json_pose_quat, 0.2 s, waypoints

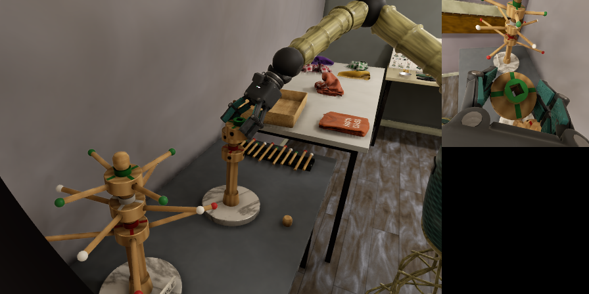R 695 182 394, 32 67 -67, 90 -43 -1, 77. Camera 330 903 756, 44 -76 -47, -86 -51 2
{"arm": {"position": [0.695, 0.182, 0.394], "rotation": [0.218, -0.775, -0.486, -0.341], "gripper": 0.077}}

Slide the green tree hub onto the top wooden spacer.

{"arm": {"position": [0.715, 0.152, 0.441], "rotation": [0.173, -0.828, -0.386, -0.368], "gripper": 0.068}}
